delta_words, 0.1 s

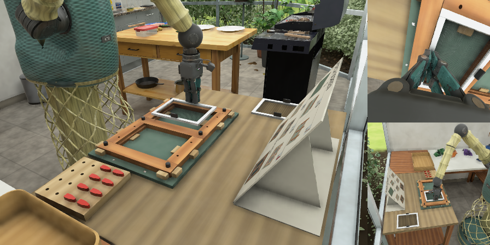R 13 418 966, 0 100 0, -51 0 -86, 3. Base. Camera 493, -3 48 88, 100 5 0

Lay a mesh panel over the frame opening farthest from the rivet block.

R down 4 cw 1 close 3
